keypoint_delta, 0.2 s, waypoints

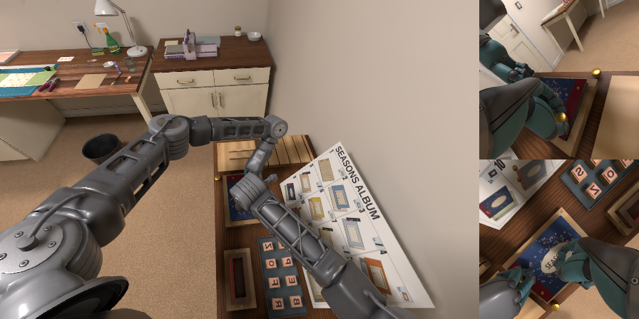R 8 615 307, -23 55 80, 15 84 -53, 0, tips 33 78 94, 29 109 121, 5 40 64, -10 37 58. L 54 658 394, 0 100 0, 56 0 83, 15, tips 18 -33 124, 25 -63 125, 6 -62 125, -10 -40 61. Base. Head 48 55. Camera 687, 0 82 58, 100 0 0

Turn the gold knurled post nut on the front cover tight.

R500504499501499500500499501t500500500i501510496m500500500r500500500 L501500500493500486502500516t497481493i497512496m499513494r500499496 B500500500
